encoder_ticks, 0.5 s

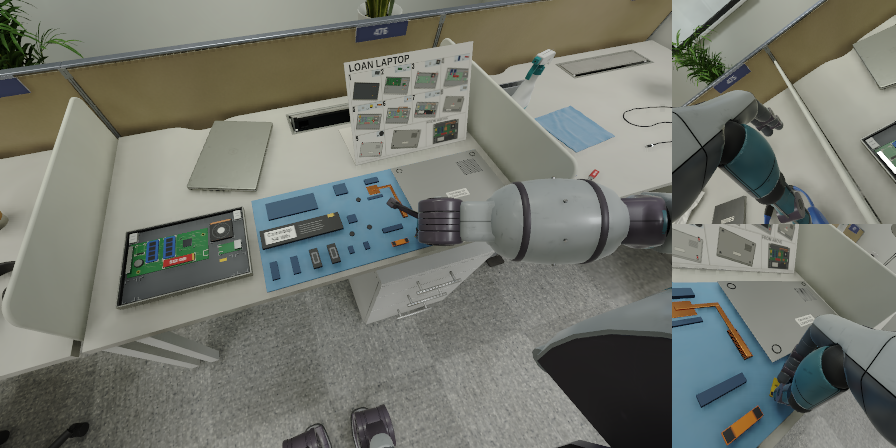R joints 58 70 -74 131 19 -92 126, 484 -362 779, 5 4 -100, 55 -84 -1, 0, tips 21 45 154, 24 70 155, 9 54 80. L joints 34 50 18 106 52 -88 2, 641 580 1021, 0 0 -100, -100 0 0, 119, tips 21 13 152, 30 -130 154, 6 -130 154. Torso joints 484. Base. Head -17 58. Camera 180 -20 1433, 51 -15 -85, -29 -96 0
2703,2847,1201,3539,2265,999,3477,0,21,45,154,24,70,155,9,54,80,2437,2619,2247,3257,2643,1043,2068,119,21,13,152,30,-130,154,6,-130,154,484,0,0,2048,1859,2705

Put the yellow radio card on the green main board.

2745,2766,1207,3569,2273,920,3435,0,22,58,150,26,58,151,9,55,79,2438,2620,2247,3257,2644,1042,2068,119,21,13,152,30,-130,154,6,-130,154,483,0,0,2048,1860,2706
